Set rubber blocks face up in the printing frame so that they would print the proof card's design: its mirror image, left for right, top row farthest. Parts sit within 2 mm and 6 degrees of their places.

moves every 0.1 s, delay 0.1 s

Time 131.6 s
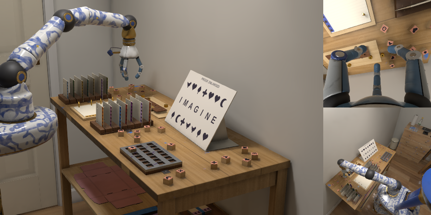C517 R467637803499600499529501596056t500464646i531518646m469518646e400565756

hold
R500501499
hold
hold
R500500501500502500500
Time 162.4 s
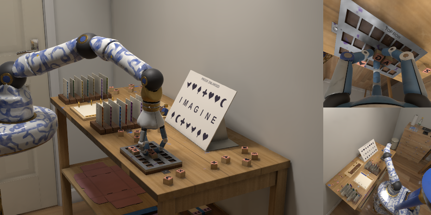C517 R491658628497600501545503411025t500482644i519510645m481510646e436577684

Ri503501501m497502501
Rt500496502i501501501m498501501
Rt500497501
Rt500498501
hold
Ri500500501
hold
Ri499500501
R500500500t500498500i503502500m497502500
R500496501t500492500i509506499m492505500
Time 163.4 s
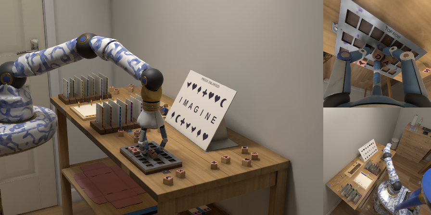C517 R491657628497600501545502411034t500474646i521512647m478512647e436577684

R499488503t500490500i513508499m491506500
R499473514500498500500i509505500
R498459527500496500500i504502500e491474524
R496450544500495500500e486466536
R495448558500493500500i499499500e480463543
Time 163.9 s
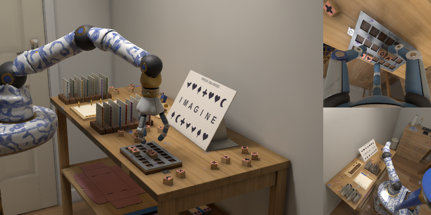C517 R490645636497600501549502413056t500464646i532519646m469518647e433570689

R495454566500492500500
R495463568500492500500
R494477568501492501500
R494490568501492501500
R495498569500492501500e480490536
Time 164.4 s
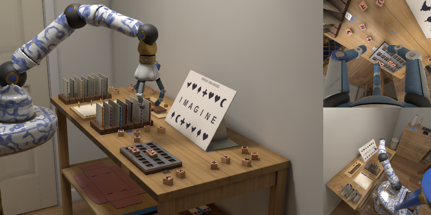C517 R488626670498600500560501420056t500464646i531518646m469518647e421553710

R495499569500492500500e480492534
R495499568501492500500e480494530
R495499567501492500500
R495500568500492500500
R495500568500492500500
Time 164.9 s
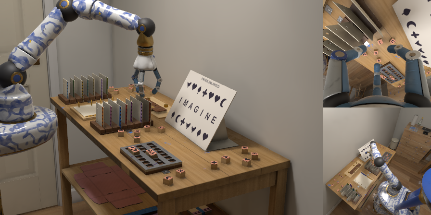C517 R486626705499600500571501430056t500464646i531518646m469518647e411549727

R494500568501492500500
R495501567501492500500
R495503567500492500500e491510524
R495507567500492499500e493513525
R495517565501492499500e496517524
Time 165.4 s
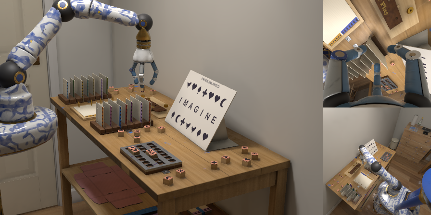C517 R484627741499600499581500441056t500464646i531518646m469518647e404551739

R495528560501493500500
R497534547501494500500
R498534532501496499500
R499524515
R499513505
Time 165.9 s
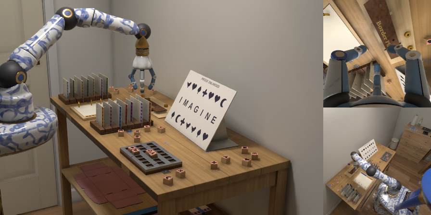C517 R483641766500600500586500449056t500464646i531518646m469518647e404561750

R500505500
R500501499500500500500
hold
hold
B500501500
B501507500
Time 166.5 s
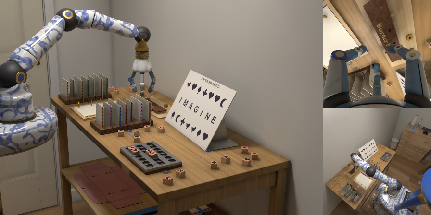C517 R483644766500600500586500449056t500464646i531518646m469518647e404562751

B503519500
B504533499
B505541499
B505544499
B505541500
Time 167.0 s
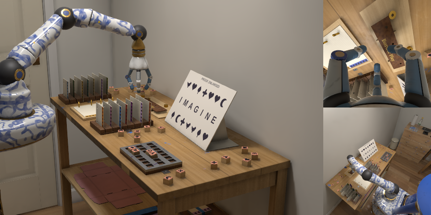C517 R478643780500600500586500449056t500464646i531518646m469518647e400562762

B504534500
B503522500
hold
hold
hold
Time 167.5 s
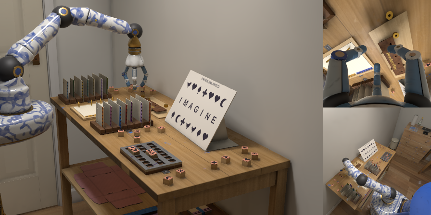C517 R474644791500600500586500449056t500464646i531518646m469518647e395562776

hold
hold
hold
hold
hold
R499500503
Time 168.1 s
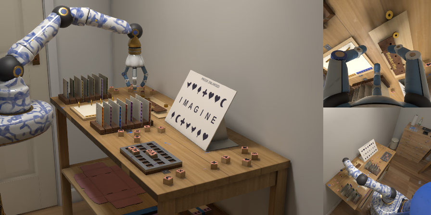C517 R474644791500600500586500449056t500464646i531518646m469518647e395562776

R498500508
R496500520501498499500
R494500533501497499500
R492500546502496498500
R490500555502496498500
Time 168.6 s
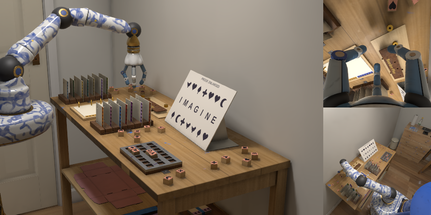C517 R472644801501600501588499452056t500464646i531518646m469518647e394564778

R489500559502496498500
R489503559503495498500
R490510556503495497500
R491517551503496497500
R493522539502497498500
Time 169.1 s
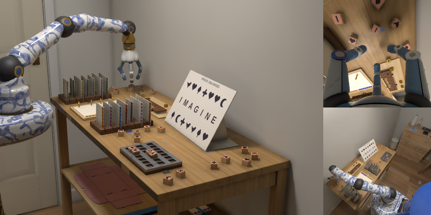C517 R467646831505600504591497459056t500464646i531518646m469518647e394574785

R496523526502498499500
R499517512
R500510504
hold
R500501500
